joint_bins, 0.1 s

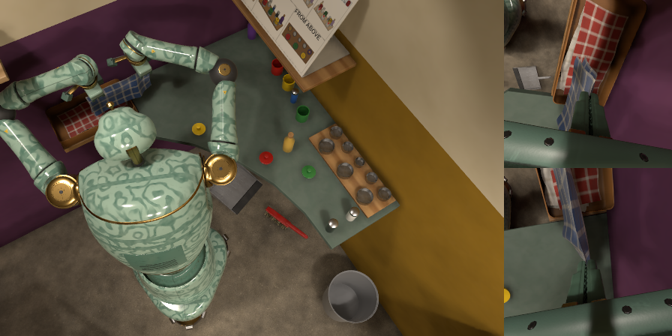R joints 129 15 -86 88 -116 108 -77, 557 -6 195, 27 12 -96, 86 43 30, 2. L joints 131 37 -82 114 150 -133 63, 483 156 198, 27 11 -96, 85 43 29, 2. Torso joints 183. Base. Camera -429 -209 1451, 39 -10 -91, -17 -98 3

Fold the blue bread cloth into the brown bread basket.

127 124 129 128 124 124 137 1 128 134 128 132 125 125 123 0 128 128 128 128
